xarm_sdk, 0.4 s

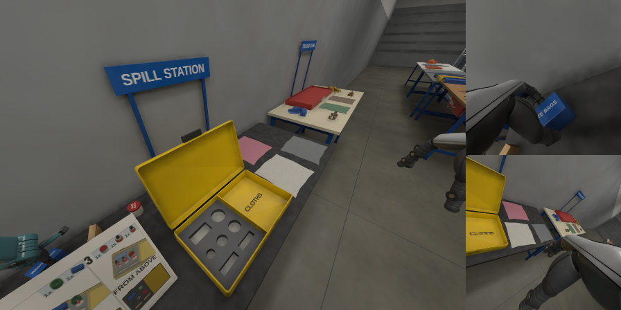R 400 -334 468, 0 0 -100, 100 0 0, 96, tips 15 -12 123, 21 106 124, 4 106 125. L 210 728 41, 0 0 -100, -2 -100 0, 56, tips 16 -11 125, 21 -83 126, 4 -81 125. Base. Camera 115 15 701, 79 14 -60, 17 -99 0
right.set_servo_cartesian([400.2, -334.4, 468.5, 180.0, 0.0, 90.0])
right.set_gripper_position(850)
right.move_thumb(15.0, -12.0, 123.1)
right.move_index(21.2, 105.6, 124.3)
right.move_middle(4.0, 106.3, 125.3)
left.set_servo_cartesian([210.0, 727.9, 40.8, -179.8, 0.0, -1.3])
left.set_gripper_position(496)
left.move_thumb(15.5, -10.6, 124.5)
left.move_index(21.0, -82.5, 125.6)
left.move_middle(4.3, -80.8, 125.4)
base.move(0.0, 0.0, 0.0)

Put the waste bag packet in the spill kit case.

left.set_gripper_position(376)
left.move_thumb(15.6, -16.9, 124.5)
left.move_index(21.0, -74.3, 125.6)
left.move_middle(4.3, -72.6, 125.4)
